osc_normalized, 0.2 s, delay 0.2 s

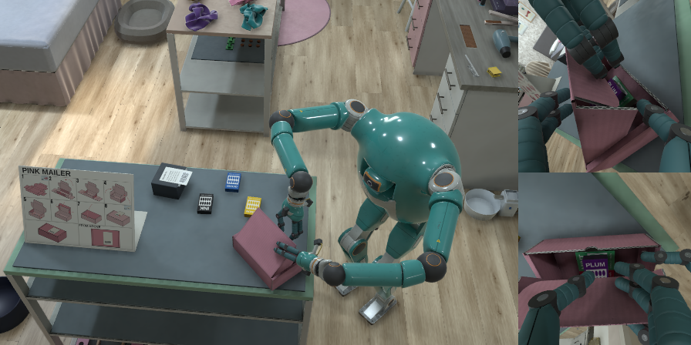R 570 -26 976, 23 1 -97, -1 100 1, 25, tips 0 -21 145, 12 20 146, -12 21 147. L 606 36 959, 3 -88 -48, -64 35 -68, 84, tips 0 51 146, 12 -50 147, -12 -50 147. Base. Camera 1316 802 2467, -41 -55 -73, -80 60 0

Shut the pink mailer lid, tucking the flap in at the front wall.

[-0.027, 0.003, -0.034, -0.001, -0.029, 0.007, 0.57, 0.000, 0.000, 0.000, 0.000, 0.000, 0.000, 0.000, 0.000, 0.000, 0.006, 0.051, 0.003, 0.253, -0.026, -0.225, -0.45, 0.000, -0.026, 0.003, 0.000, 0.000, 0.000, 0.000, 0.000, 0.000, 0.000, 0.000, 0.000]
